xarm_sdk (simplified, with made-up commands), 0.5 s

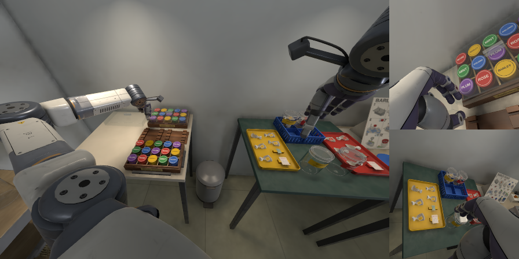R 519 -1 335, 0 0 -100, 100 0 0, 96, tips 15 -12 123, 21 106 124, 4 106 125, -13 107 122, -28 104 102. L 427 672 104, -2 10 -99, -65 -76 -6, 18, tips 15 -30 124, 24 -63 125, 6 -64 125, -10 -40 65, -21 -39 59. Base. Camera 115 54 543, 58 49 -65, 64 -77 0
right.set_servo_cartesian([519.0, -0.7, 335.2, 180.0, -0.1, 90.0])
right.set_gripper_position(850)
right.move_thumb(15.0, -12.0, 123.1)
right.move_index(21.1, 105.6, 124.2)
right.move_middle(4.0, 106.3, 125.3)
right.move_ring(-12.5, 106.7, 121.6)
right.move_little(-28.1, 104.4, 102.2)
left.set_servo_cartesian([427.0, 671.8, 104.1, -176.5, 4.7, -40.5])
left.set_gripper_position(163)
left.move_thumb(15.4, -30.4, 123.8)
left.move_index(23.8, -63.1, 124.9)
left.move_middle(6.2, -64.5, 124.6)
left.move_ring(-9.9, -40.0, 64.7)
left.move_little(-21.5, -38.9, 58.6)
base.move(0.0, 0.0, 0.0)

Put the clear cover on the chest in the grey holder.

right.set_servo_cartesian([519.0, -0.5, 335.4, 180.0, -0.1, 90.0])
left.set_servo_cartesian([408.9, 802.5, 104.5, -175.0, 6.5, -48.0])
left.set_gripper_position(55)
left.move_thumb(16.3, -39.7, 121.5)
left.move_index(22.9, -59.4, 123.6)
left.move_middle(6.2, -60.2, 123.4)
left.move_ring(-10.0, -40.0, 62.6)
left.move_little(-20.9, -38.8, 56.2)
base.move(0.1, -0.2, 0.0)
